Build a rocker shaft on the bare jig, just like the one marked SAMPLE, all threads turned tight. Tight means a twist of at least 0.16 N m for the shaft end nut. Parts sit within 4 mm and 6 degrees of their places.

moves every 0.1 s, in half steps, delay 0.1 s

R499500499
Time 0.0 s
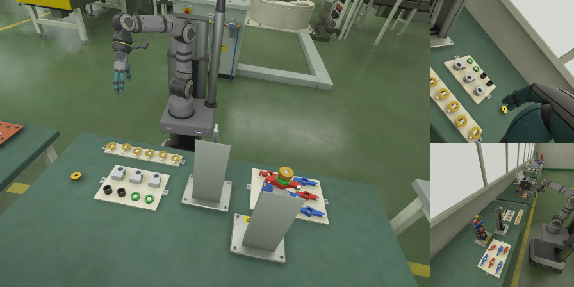C541 R419614454500600500494500400081t513490603i518589604m503590605e466586538

B501504499
B505513497
B509526493
B514540489
B518550487
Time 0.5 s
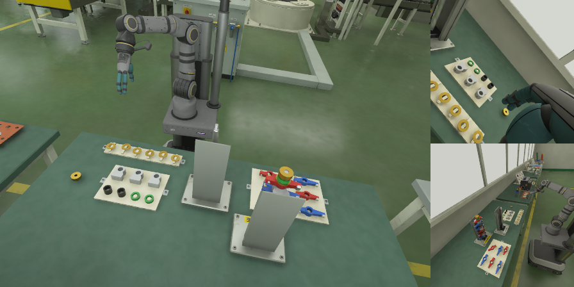C541 R424614452500600500493500400081t513490603i518589604m503590605e471586536

B521557485
B522561484
B522562483
B521559484
B519553486
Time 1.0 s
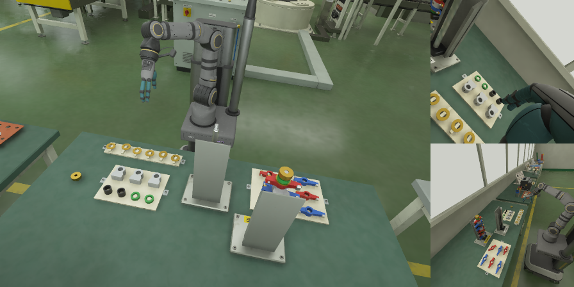C541 R448614441500600500488500401081t513490603i518589604m503590605e498586524

B516544489
B511532492
B506518495
hold
hold
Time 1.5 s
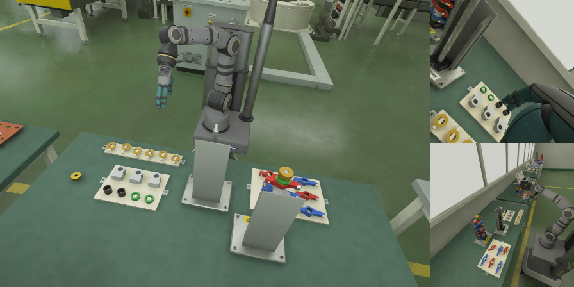C541 R462614435500600500485500401081t513490603i518589604m503590605e517586514

hold
hold
hold
R499494499
R499484499e500484500
R499472499e500470500
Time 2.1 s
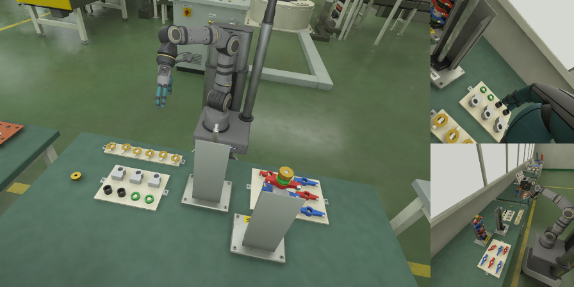C541 R461614435500600500485500401081t513490603i518589604m503590605e517586514

R499458499e500454500
R499444499e500446500
R499432499e499442499
R499430499e499440499
R499434499e499440499
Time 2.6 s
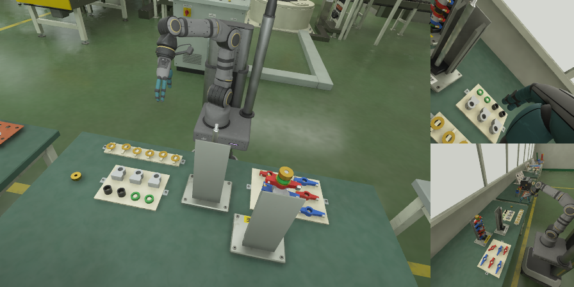C541 R461606435500600500485500401081t513490603i518589604m503590605e516579514

R499438499e500440500
R499440499e500440500
R499440499e500440500
R499438499e500440500
R499442499e500440500
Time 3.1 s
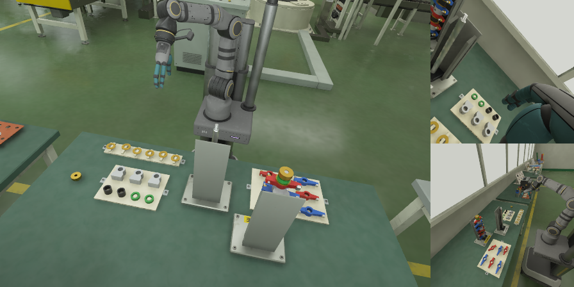C541 R461594435500600500485500401081t513490603i518589604m503590605e516567514

R500440500e500440500
R501440499e500440500
R501440499e500440500
R500440497e500440500
R499442499e500440500
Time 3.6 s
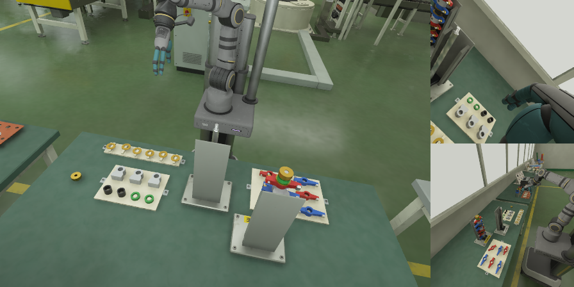C541 R461582435500600500485500401081t513490603i518589604m503590605e516556514

R499442499e500440500
R499442499e500440500
R499440499e500440500
R499440499e500440500
R499444499e500440500
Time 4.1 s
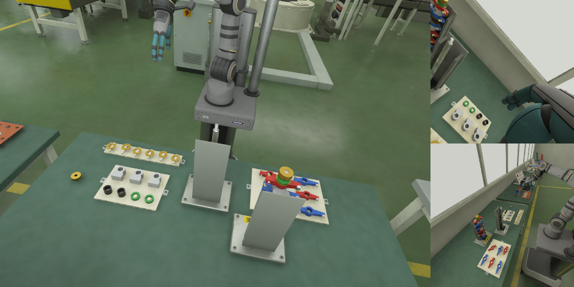C541 R461571435500600500485500401081t513490603i518589604m503590605e516544514

R499452499e501440501
R499464499e503452503
hold
hold
hold
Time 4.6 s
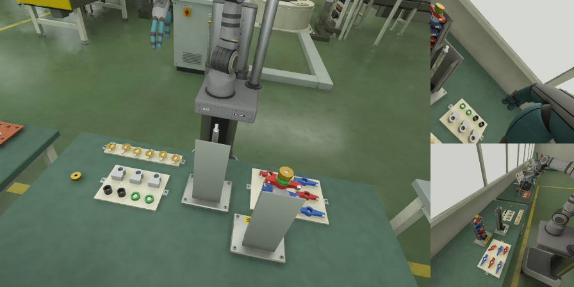C541 R461562435500600500485500401081t513490603i518589604m503590605e517534514

hold
hold
Ri499500500m500496500
Ri498500500m500476497
Ri496500500m501455480
Ri496500500m501455466
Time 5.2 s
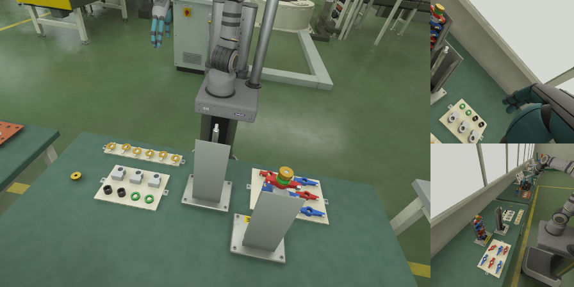C541 R461562435500600500485500401080t513490603i516589604m503574604e517534514

Rm501472462
Rm501490476
hold
Rm500500496
R499500496t500502501i500498501m500500498
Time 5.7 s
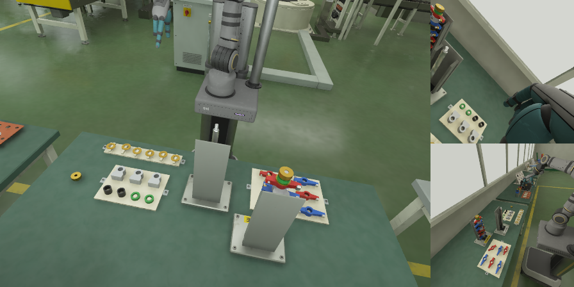C541 R461562435500600500485500401060t513490603i513588604m505537564e517534514

R498506476499502496500t500507501i500492501
R498516451494506492500t500512501i500488501
R496532418491510483500t500512501i500488500
R492546393485516478500i500489500
R489560376485520472500t500506499i500495500
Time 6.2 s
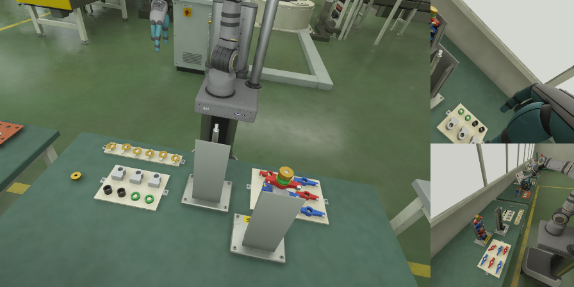C541 R461565428505600497482498402041t513502606i513574605m505537562e515533511

R488572369484524471500t500503498i500495500
R486582370485528472500t500507499i500496500
R486590373485532472500t500501500i500496500
R485600380488536472500t501512499i501485498m500500498
R482608386490538473500t500503500i500499500m500499500
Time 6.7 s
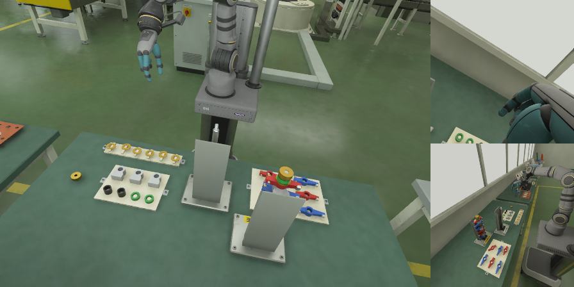C541 R459579403522597486465494407031t513508605i513566606m505537562e508534496

R481616396491540475500t500508499i500495499m500499500
R480622403492542476500t499498500i499507500m500500501
R480630414494544477500i499505500
R483636423495544482500
R483642434497546483500t500499500
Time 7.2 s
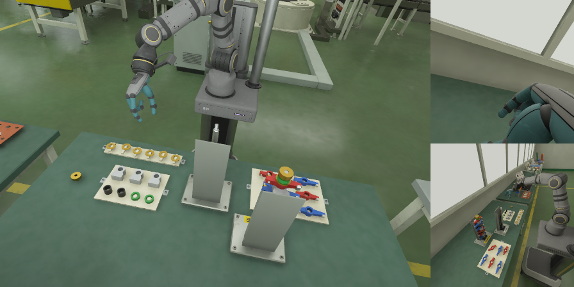C541 R456601384533591475441499419026t513513604i513566605m505536562e502539480

R485646444498546487500
R486650456498548490500
R489654465498548493500
R492656476499548496500
R494656486499548499500
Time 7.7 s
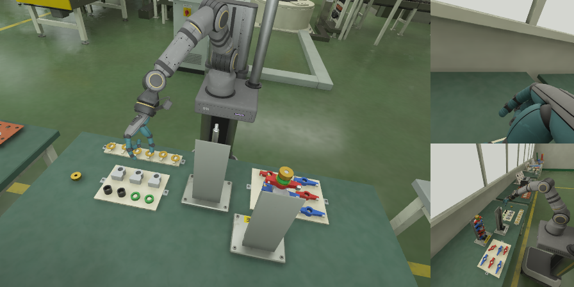C541 R454629374531588464420504440027t513512604i512567605m505537562e498548466

R499656499500546503500
R500652508499544507500
R502634516499538510500
R505610518496530510500
R504572513496520507500
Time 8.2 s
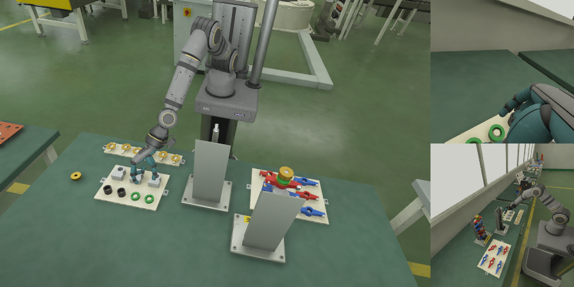C541 R453657373517588457406501465027t513512604i512567605m505537562e493560456

R503540508
hold
hold
hold
hold
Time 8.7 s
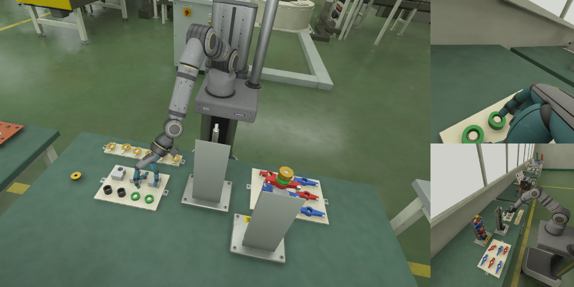C541 R453664375512588454404498471027t513512604i512567605m505537562e490565454

R504510484501500501500
R508522472
R512538462
R511546463
R507550473500502500500
R504548484
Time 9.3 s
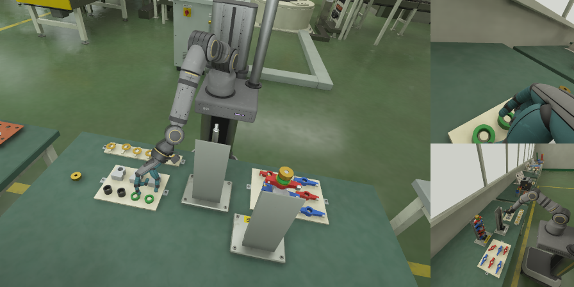C541 R455669370512588455404498471027t513512604i512567605m505537562e491570450

R500536494
R500520497
hold
hold
hold
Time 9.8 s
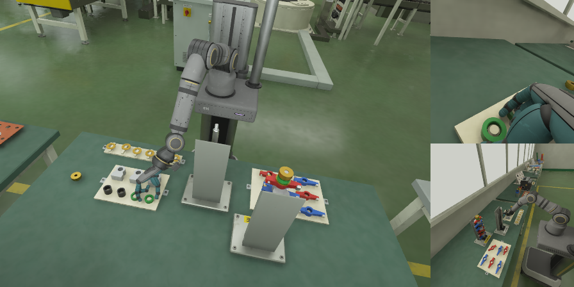C541 R455674368512588455404498472027t514512604i512567605m505537562e491575447

R503504497t498503500i500497500
R504502499t498505500i500495500
R504500499
Rt499505500i500495500
Ri500495500
Rt499504500
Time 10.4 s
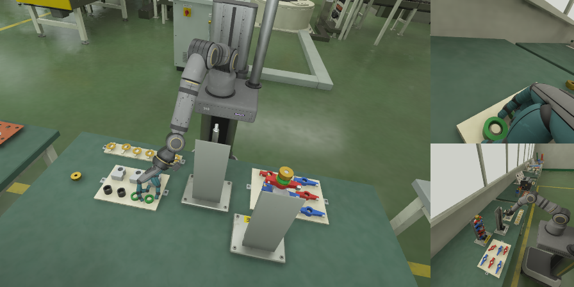C541 R456674368512588455404499472022t514515604i513562605m505537562e492575447

Rt499504500i500497500
hold
Rt499500500i500499500
Rt499505499i501494499
Rt499510498i501489497m500500497
R500498500t500514497i502487496
R500484500
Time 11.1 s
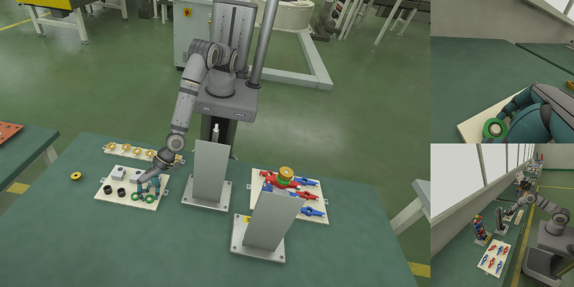C541 R456674368512588455404498472017t514517604i513557605m505537562e492575447

R501462501t500514497i502488497m500500497e503472511
R507438510t500509499i500492499
R515418520500502500500t501506499i500496499m500500497
R523398531500504500500i500495499m500500497
R532382539500506500500i501494499
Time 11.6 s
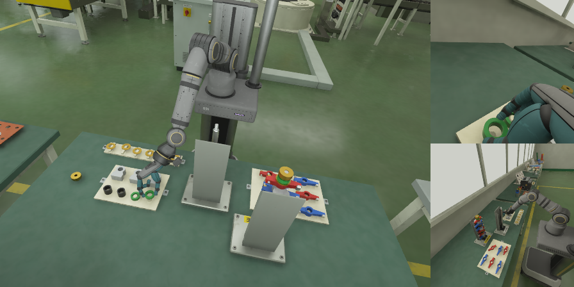C541 R456667369511588455404498472017t513518604i513558605m505537557e493569450

R536370546500508500500t501507499i501492498m500500498
R539366552501510499500t500509499i501490498m500501498
R539364552501510499500t501510498i502489497
R541364553501508499500t501512497i502488497
R539364552501508499500t501513497i502487497
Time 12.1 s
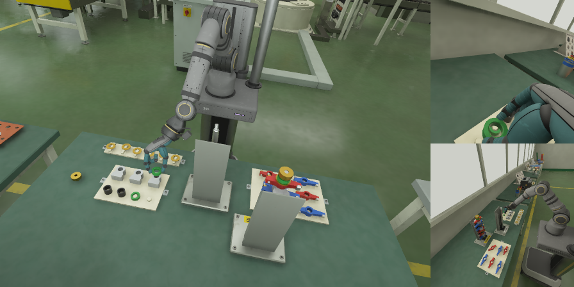C541 R463643377509588454403498477017t513518604i513557605m505537554e501550462

R541364553503508500500m500500499
R539364552503508500500
R542364552503508500500
R545366549501508499500
R552366544501510499500t501511498i501489497
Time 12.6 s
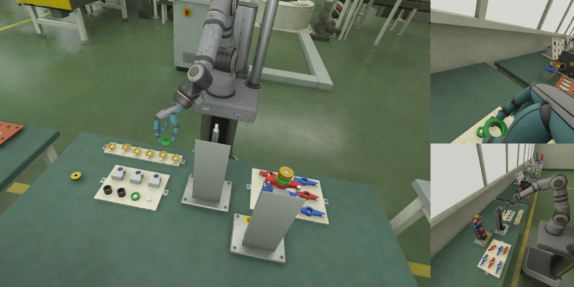C541 R469620386506588453402498482016t513519604i513557605m505538553e507537481

R567372534501510499500
R582382521501512499500t501510498i501490497
R605408498501512499500
R618438478500514500500t501509498i501491498
R625474457500512500500t501511498i501490498
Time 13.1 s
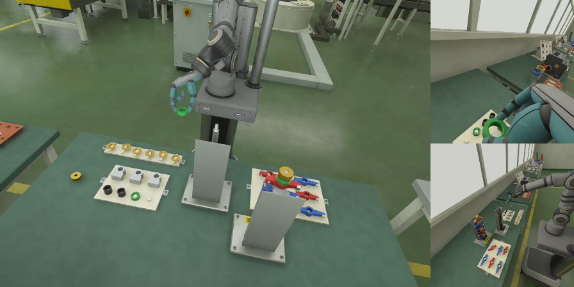C541 R483594393503588453401498490017t513518604i513557605m505538552e514534495

R621502444500512500500
R601518444t501509499i501491498
R578524450500506500500t501509498
R547520468500504500500
R525512483t501508499i501492498
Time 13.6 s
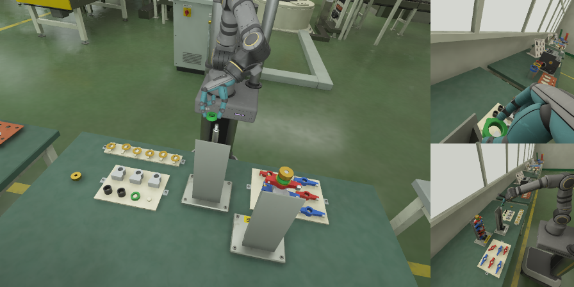C541 R504592384500588453400498497017t514518604i512557605m505538552e514536484

Rt501505499i501494498
Rt501503500i501497499m500500502
Rm500500503
Rt500505499i501495499
Rt500506499
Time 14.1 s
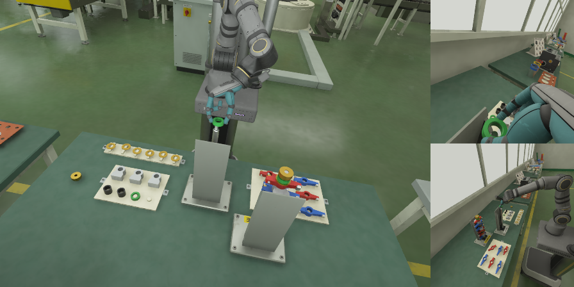C541 R507594382499589453400498498018t514518605i512558605m505538553e515537481

Rt500507499i501493499
R497498500
R496498499
hold
hold
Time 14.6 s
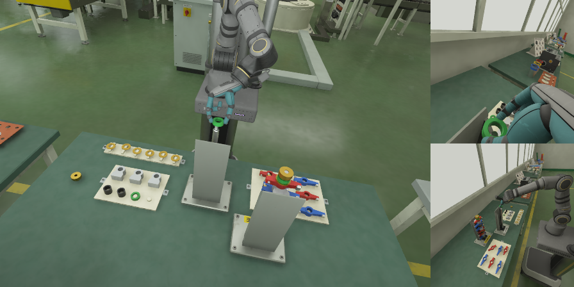C541 R507594382499588453400498498017t514518605i513558605m505538555e515537481

hold
hold
R497512503t500505499i500495499
R496526504
R494540506
R494548503
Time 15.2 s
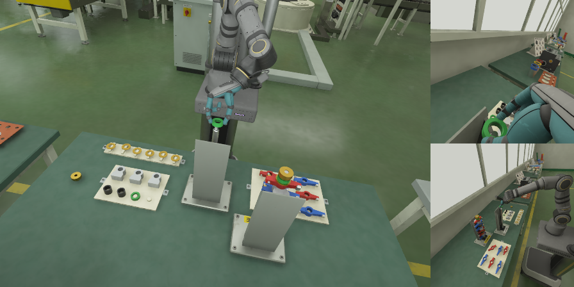C541 R507595382499588453400498498017t514518605i512558605m505538555e515537481

R496556501
R499564501
R500584500
R499606501501502501500
R499624499
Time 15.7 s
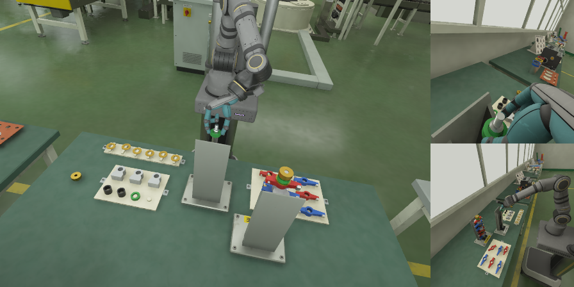C541 R507604382499588453400498498017t514518605i512558605m505538555e515538478

R499634501
R499640501t500507499i501493499
R499642501t500508498i501492498m500500499
R499644501t500507499i501493499
R499644501t500508498i501493498
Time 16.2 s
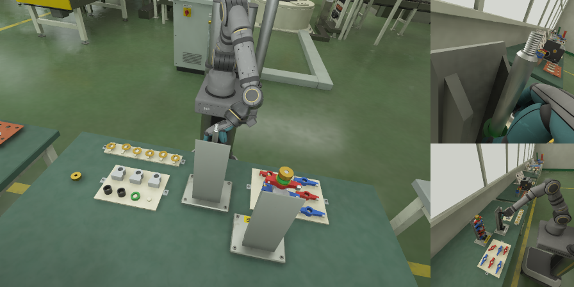C541 R506631382498589454400497499017t514518605i512557605m505538555e515545466

R499640501t500509498i501492498m500500499
R499634501t500510498i501491498
R499616501t501512498i502489497m500500499
R499594501t500514497i502487496
R499560501
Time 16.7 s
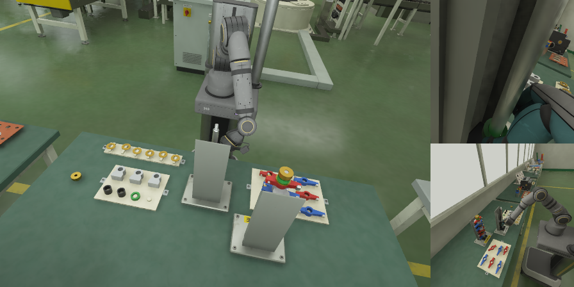C541 R507655382498589454400497499017t514518604i512557605m505538554e517557453

Ri502488497
Rt501513497i502489497m500500499
Rt500509499i501493499
Rt500506499i500495499
Rm500500501
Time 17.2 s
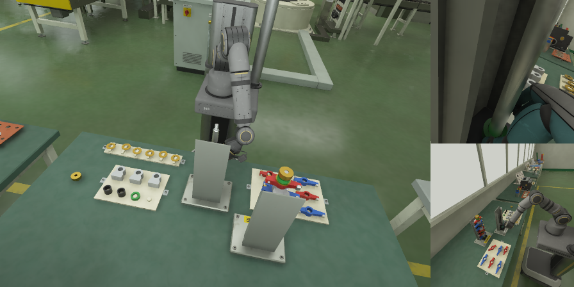C541 R507665382498589454400497499017t514518604i513557605m505538553e518562450

Rt500505499i501495499
Rt500502500i501498500m500500501
Rt500499500i500501500m500500499
Ri500501500m500500499
Rt500498500i500502500
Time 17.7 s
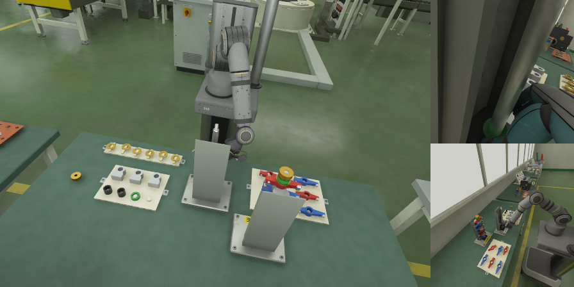C541 R506665382498589454400497499018t514517605i513558606m505538553e518562450

Rt500498500i500503500
Rt499494500i500507500m500500501
Rt499491500i500508500m500499505
Rt498491500m500500506
Rm500500505
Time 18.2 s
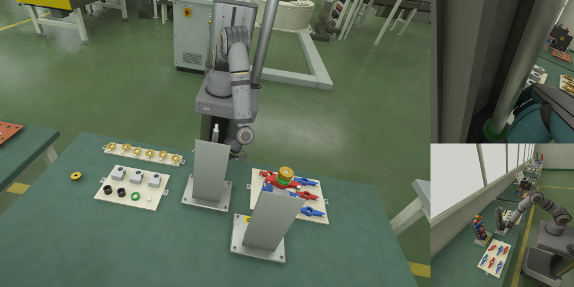C541 R506665382498589454400497499028t514511605i513566606m505537555e518562450

R500500503m500500505
R498494520t500502500
R495490543t500504500m500500503
R482486571500506500500
R465486594499516499500
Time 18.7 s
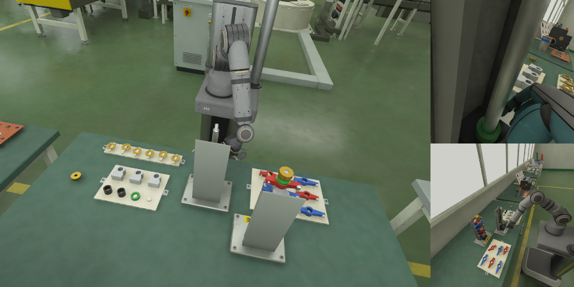C541 R506665384498589454400497498032t513508605i513568606m505537561e518561451

R441490607499528499500
R421496610500538500500
R407500611500546500500
R400502609501548499500
R399500608500550500500
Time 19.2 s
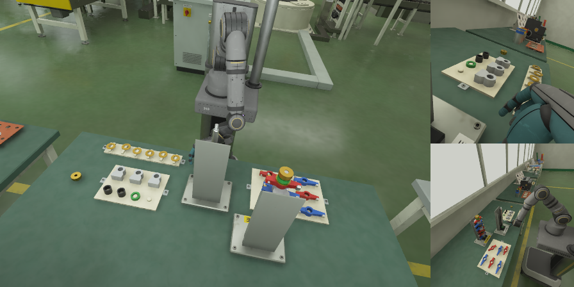C541 R496663403491588454401498515030t513510605i513568606m505537562e516553456

R403500604500548500500
R418500591500542500500
R433502572500532500500
R458500546500520500500
R476500524
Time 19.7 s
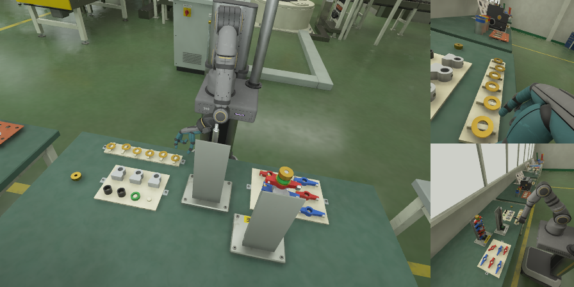C541 R477663423478588458410499545030t513510605i513568606m505537562e511550460

R490500510
hold
hold
hold
R491508486500502500500
R483520475
